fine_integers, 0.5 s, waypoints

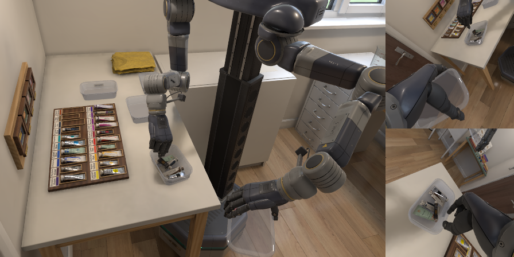R 389 22 75, 17 -14 -97, 33 94 -8, 10, tips 15 28 125, 15 64 126, 7 43 74, -10 40 66, -21 39 60. L 424 421 153, 0 0 -100, -50 87 0, 96, tips 16 17 121, 22 -113 120, 4 -108 124, -12 -110 120, -28 -104 102. Base. Camera 919 578 804, -61 -48 -63, -67 74 9
38893,2210,7462,4802,29035,-1689,1039,1520,2838,12457,1530,6407,12571,655,4347,7383,-978,3980,6634,-2147,3925,6002,42384,42061,15294,-8101,30341,0,9600,1633,1653,12120,2159,-11320,12031,437,-10768,12408,-1195,-10982,12043,-2754,-10394,10247,0,0,0

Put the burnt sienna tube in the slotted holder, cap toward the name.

38909,2093,7416,4801,29036,-1684,988,1506,2852,12455,1516,6436,12575,651,4346,7391,-981,3971,6628,-2123,3930,5965,42436,41898,15302,-8083,30343,1,9600,992,-1544,12422,2161,-8223,12731,435,-9563,12523,-1096,-9619,12353,-2749,-10037,10480,-9,22,-2
